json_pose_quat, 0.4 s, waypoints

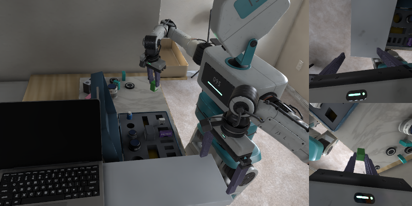R 237 -356 1006, -23 -13 -96, 46 -89 1, 31. L 350 320 1147, 0 0 -100, 0 -100 0, 128. Base. Camera 770 664 1749, -38 -70 -61, -91 40 10
{"right": {"position": [0.237, -0.356, 1.006], "rotation": [0.037, 0.963, 0.234, -0.127], "gripper": 0.031}, "left": {"position": [0.350, 0.320, 1.147], "rotation": [0.000, -1.000, 0.000, 0.000], "gripper": 0.128}, "base": [0.000, 0.000, 0.000]}

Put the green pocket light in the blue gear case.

{"right": {"position": [0.256, -0.271, 1.007], "rotation": [0.057, 0.890, 0.438, -0.117], "gripper": 0.021}}
